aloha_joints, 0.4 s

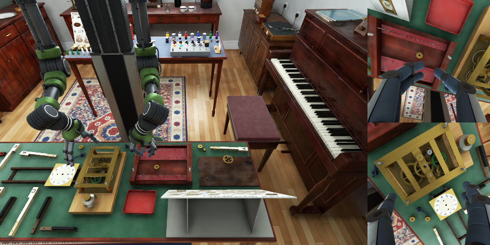R joints -18 5 90 29 -112 46, 459 -45 959, 19 9 -98, 90 -42 14, 126, tips 0 -75 145, 12 74 147, -12 74 146. L joints 11 1 95 40 -95 92, 475 230 961, 0 0 -100, 18 -98 0, 19, tips 0 19 146, 12 -18 146, -12 -17 146. Torso joints 817. Base. Camera 980 401 1655, -71 0 -71, 1 100 -1
[0.201, 0.013, 1.656, 0.698, -1.656, 1.613, 0.15, 0.000, 0.019, 0.146, 0.012, -0.018, 0.146, -0.012, -0.017, 0.146, -0.308, 0.093, 1.569, 0.507, -1.963, 0.801, 1.00, 0.000, -0.075, 0.145, 0.012, 0.074, 0.147, -0.012, 0.074, 0.146, 0.817, 0.000, 0.000, 0.000]

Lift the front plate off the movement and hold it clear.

[0.201, 0.012, 1.657, 0.698, -1.657, 1.613, 0.15, 0.000, 0.018, 0.146, 0.012, -0.018, 0.146, -0.012, -0.017, 0.146, -0.397, 0.266, 1.332, 0.506, -1.972, 0.824, 1.00, 0.000, -0.075, 0.145, 0.012, 0.074, 0.147, -0.012, 0.074, 0.146, 0.817, 0.000, 0.000, 0.000]
